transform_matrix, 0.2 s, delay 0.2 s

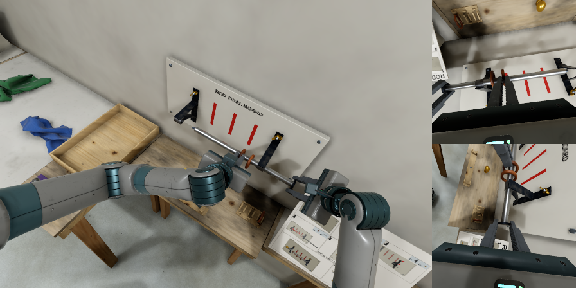R 705 -187 319, 43 45 -78, 86 4 50, 33. L 673 -1 328, 82 5 -57, -5 100 0, 8. Base. Camera 231 -115 951, 56 25 -79, 56 -82 14
right matrix: -0.258 0.865 0.431 0.705 0.893 0.044 0.447 -0.187 0.368 0.500 -0.784 0.319; gripper: 0.033
left matrix: -0.570 -0.055 0.820 0.673 -0.031 0.998 0.046 -0.001 -0.821 0.001 -0.571 0.328; gripper: 0.008
base: 0.000 0.000 0.000

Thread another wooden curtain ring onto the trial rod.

right matrix: -0.261 0.865 0.429 0.706 0.894 0.048 0.446 -0.187 0.366 0.500 -0.785 0.319; gripper: 0.023
left matrix: -0.571 -0.055 0.819 0.673 -0.030 0.998 0.046 -0.002 -0.821 0.001 -0.571 0.327; gripper: 0.021
